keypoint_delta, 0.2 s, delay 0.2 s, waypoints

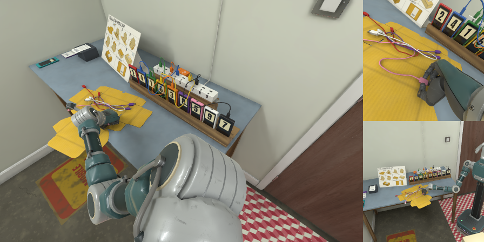R -365 642 535, -22 97 11, 43 0 90, 4, tips 18 33 106, 18 60 108, 6 44 66, -9 40 59, -21 40 53. Base. Head -80 49. Camera 1441, 0 75 66, 100 0 0

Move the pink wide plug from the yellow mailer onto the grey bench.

R465410535502500504498500496t501509496i502488495m500502496r499502497l500502497 B500500500
